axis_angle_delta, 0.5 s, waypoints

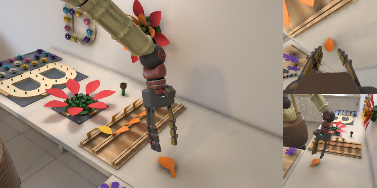R 587 -304 68, -12 -44 -89, 97 -23 -2, 57. Base. Camera 53 -737 647, 59 62 -51, 74 -66 6

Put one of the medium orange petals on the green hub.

position: 0.0 0.0 -1.2; rotation: -0.96 0.27 0.02 13.7
base: 0.0 0.0 0.0
